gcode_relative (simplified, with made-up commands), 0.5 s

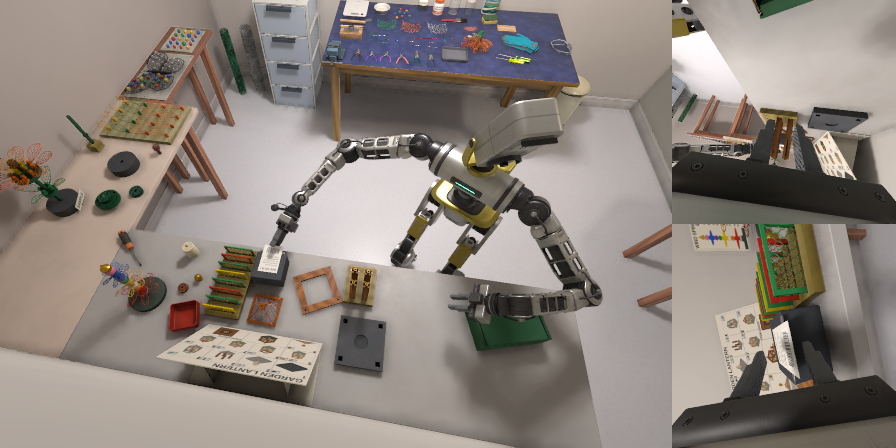R 650 -458 89, 93 19 -32, -29 -19 -94, 51. L 424 189 156, 23 -67 -71, 95 33 0, 26. Base. Camera 907 120 1232, -37 -34 -86, -66 75 -2

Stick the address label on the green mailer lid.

T1 G91 G1 X3.0 Y0.9 Z-1.4 A0.0 B0.0 C0.0 S43.9
